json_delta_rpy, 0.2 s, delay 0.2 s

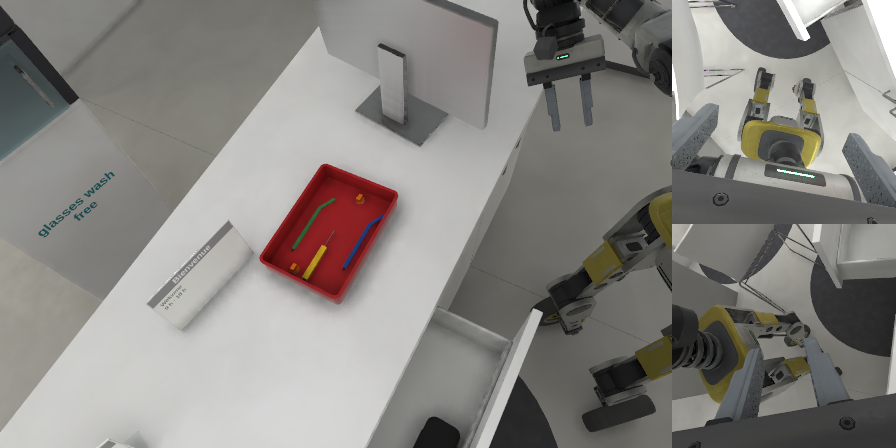R 231 -216 1164, -2 65 -76, 86 -37 -34, 36. L 273 61 1360, 0 0 -100, 0 -100 0, 110. Camera 658 225 1836, -1 -50 -87, -96 26 -14

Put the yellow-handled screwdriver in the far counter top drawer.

{"right": {"position": {"x": -6.1, "y": 16.8, "z": -39.0}, "rotation": {"roll": 11.0, "pitch": -1.2, "yaw": 1.5}}}
